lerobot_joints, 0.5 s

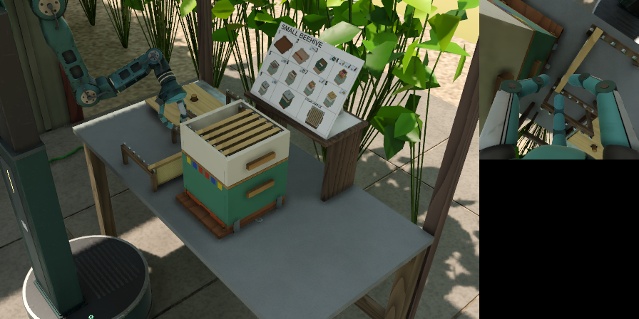R joints 15 5 108 -52 -93 -116, 387 -209 254, 0 -24 -97, 3 97 -24, 36, tips 0 -26 153, 23 13 152, -23 13 153. Torso joints 832. Base. Camera -522 -1620 1360, 52 61 -61, 77 -64 1
{"j1.pos": 15.4, "j2.pos": 5.4, "j3.pos": 107.9, "j4.pos": -51.6, "j5.pos": -93.2, "j6.pos": -116.4, "grip.pos": 24, "thumb_x.pos": 0.0, "thumb_y.pos": -26.2, "thumb_z.pos": 152.6, "index_x.pos": 23.0, "index_y.pos": 13.3, "index_z.pos": 152.2, "middle_x.pos": -22.9, "middle_y.pos": 13.2, "middle_z.pos": 152.6, "t1.pos": 832.3, "forward.pos": 0.0, "left.pos": 0.0, "turn_left.pos": 0.0}

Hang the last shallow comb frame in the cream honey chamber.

{"j1.pos": 12.3, "j2.pos": 1.6, "j3.pos": 90.2, "j4.pos": -52.1, "j5.pos": -82.2, "j6.pos": -98.0, "grip.pos": 25, "thumb_x.pos": 0.0, "thumb_y.pos": -25.7, "thumb_z.pos": 152.4, "index_x.pos": 23.3, "index_y.pos": 12.9, "index_z.pos": 152.2, "middle_x.pos": -23.3, "middle_y.pos": 12.8, "middle_z.pos": 152.5, "t1.pos": 832.4, "forward.pos": 0.2, "left.pos": 0.0, "turn_left.pos": 0.0}
